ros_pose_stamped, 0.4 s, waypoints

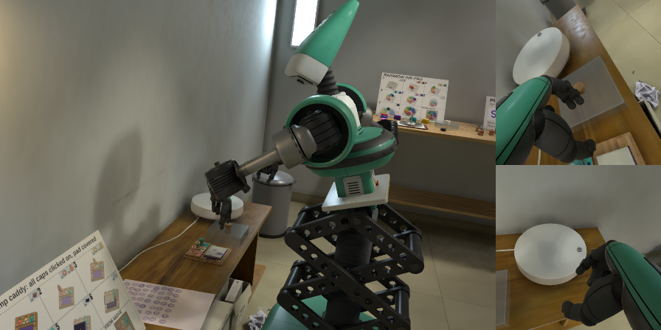R 391 -416 206, 22 36 -90, 85 -53 -1, 28, tips 15 17 124, 15 77 125, 6 43 74, -10 41 66, -22 39 59. L 456 -125 98, -4 3 -100, -14 99 4, 55, tips 15 -12 124, 24 -82 125, 7 -83 125, -10 -40 66, -22 -39 60. Base. Camera -69 1556 831, 25 -93 -27, -95 -29 10
right_pose: {position: {x: 0.3909, y: -0.4164, z: 0.2063}, orientation: {x: -0.854, y: -0.471, z: -0.191, w: 0.108}}
right_gripper: {position: 0.0283}
right_thumb: {thumb_x: 0.0154, thumb_y: 0.0167, thumb_z: 0.1244}
right_index: {index_x: 0.0152, index_y: 0.0766, index_z: 0.1255}
right_middle: {middle_x: 0.0063, middle_y: 0.0433, middle_z: 0.0744}
right_ring: {ring_x: -0.0096, ring_y: 0.0405, ring_z: 0.0658}
right_little: {little_x: -0.0215, little_y: 0.0393, little_z: 0.0594}
left_pose: {position: {x: 0.4563, y: -0.1252, z: 0.0977}, orientation: {x: 0.068, y: -0.997, z: -0.018, w: 0.019}}
left_gripper: {position: 0.0548}
left_thumb: {thumb_x: 0.0149, thumb_y: -0.0124, thumb_z: 0.1241}
left_index: {index_x: 0.0238, index_y: -0.0816, index_z: 0.1254}
left_middle: {middle_x: 0.0067, middle_y: -0.0829, middle_z: 0.1251}
left_ring: {ring_x: -0.0099, ring_y: -0.0399, ring_z: 0.0659}
left_little: {little_x: -0.0217, little_y: -0.0386, little_z: 0.0598}
base: {forward: 0.0000, left: 0.0000, turn_left: 0.000}

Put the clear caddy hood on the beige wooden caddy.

right_pose: {position: {x: 0.3906, y: -0.4162, z: 0.2059}, orientation: {x: -0.854, y: -0.471, z: -0.191, w: 0.108}}
right_thumb: {thumb_x: 0.0154, thumb_y: 0.0166, thumb_z: 0.1244}
right_index: {index_x: 0.0156, index_y: 0.0762, index_z: 0.1254}
right_middle: {middle_x: 0.0063, middle_y: 0.0435, middle_z: 0.0742}
right_ring: {ring_x: -0.0096, ring_y: 0.0407, ring_z: 0.0659}
right_little: {little_x: -0.0214, little_y: 0.0392, little_z: 0.0591}
left_pose: {position: {x: 0.4624, y: -0.2000, z: 0.0942}, orientation: {x: 0.103, y: -0.995, z: -0.012, w: 0.004}}
left_gripper: {position: 0.0488}
left_thumb: {thumb_x: 0.0148, thumb_y: -0.0186, thumb_z: 0.1241}
left_index: {index_x: 0.0238, index_y: -0.0796, index_z: 0.1254}
left_middle: {middle_x: 0.0067, middle_y: -0.0782, middle_z: 0.1251}
left_ring: {ring_x: -0.0098, ring_y: -0.0401, ring_z: 0.0644}
left_little: {little_x: -0.0211, little_y: -0.0392, little_z: 0.0582}
base: {forward: 0.0000, left: 0.0001, turn_left: 0.000}
